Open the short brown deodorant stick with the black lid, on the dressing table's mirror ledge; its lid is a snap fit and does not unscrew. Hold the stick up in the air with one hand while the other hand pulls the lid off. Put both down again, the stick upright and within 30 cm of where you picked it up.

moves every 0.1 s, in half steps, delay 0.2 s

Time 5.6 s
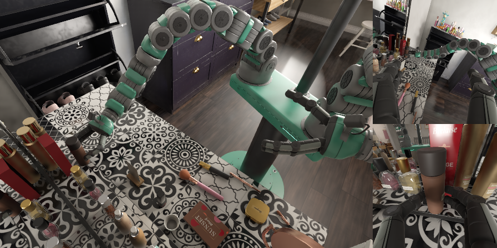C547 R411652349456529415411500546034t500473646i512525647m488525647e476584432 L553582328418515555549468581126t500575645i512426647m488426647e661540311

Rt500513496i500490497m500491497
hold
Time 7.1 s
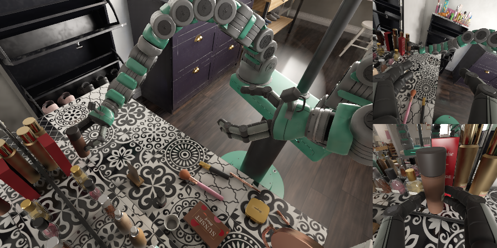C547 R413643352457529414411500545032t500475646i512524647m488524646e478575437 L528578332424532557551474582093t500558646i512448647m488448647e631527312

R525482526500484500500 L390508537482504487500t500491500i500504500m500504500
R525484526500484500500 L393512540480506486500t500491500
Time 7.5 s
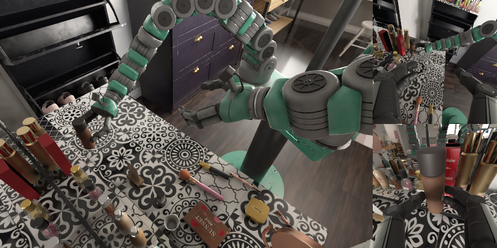C547 R418637358465529411407500536032t500475646i512524647m488524646e478570443 L502579339431548555552481583073t500548646i512458647m488458647e604519320

R526490525498484499500 L393524540478506486500t500499500i500501500m500501500
R529492525500484500500 L394530541477506483500t500500499i500496500m500496500
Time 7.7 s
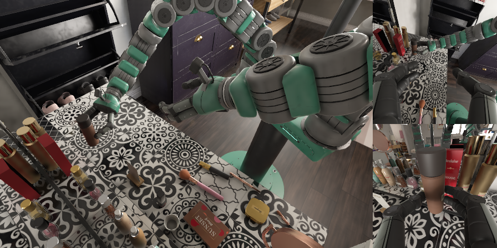C547 R421636360470530409405500531032t500475646i512524647m488524646e478568446 L491581344436555553554483582067t500544646i512460647m488460647e591517326

R532494524500484500500 L397532541477506483500t500506501
R530496523500486500500e500492516 L397536541476508485500t500502500
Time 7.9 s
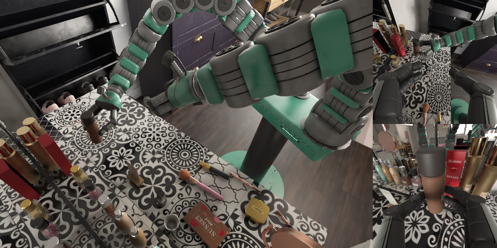C547 R424635363475529408403500526032t500475646i512524647m488524646e477567449 L480583348440563550556487582050t500536645i512469646m488469646e578517332

R527496520498488499500e500494513 L404536536476508485500
R521500515500490500500 L411538534477508483500
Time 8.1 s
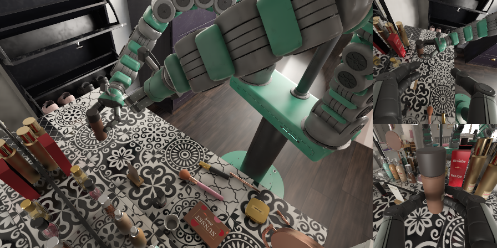C547 R427635365480530407402500521032t500475646i512524647m488524646e477566451 L469586352446570546557490581062t500541645i512462647m488462647e564519339

R515500513 L420538529479506485500
R512498508500496500500 L430532524482506487500
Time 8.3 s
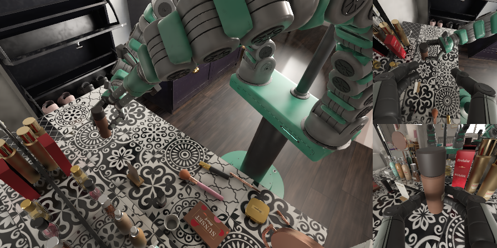C547 R431634368484530406401500517032t500475646i512524647m488524646e478565453 L459589356452577542560494580063t500541646i512461646m488461646e552523345

R509498505498496499500 L440526518484506491500e425558518
L456524512488504492500
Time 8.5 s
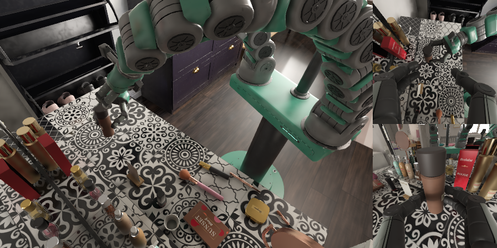C547 R432634369486530406401500515032t500475646i512524647m488524646e478565454 L451593359459583537562496579063t500541645i512460646m488460646e541529348

R502500501 L471518509492502494500
L484508500
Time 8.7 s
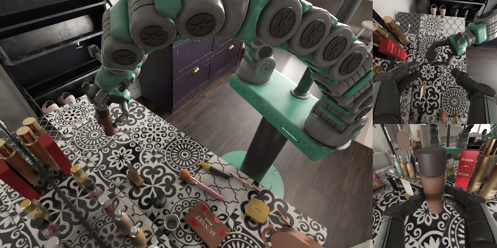C547 R433634370487530405401500514032t500475646i512524647m488524646e478564455 L444596361462587532564499577063t500541645i512460646m488460646e533536349

L496506502498500499500
R500500500
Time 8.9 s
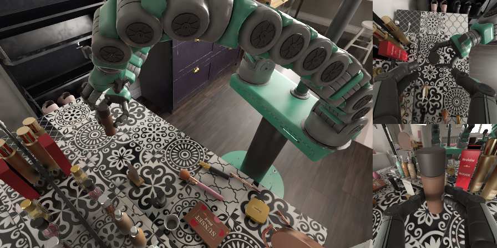C547 R434634370487529405401500513032t500475646i512524647m488524646e478565454 L441597361465589530564500577064t500541645i512460646m488460646e528541350

hold
hold
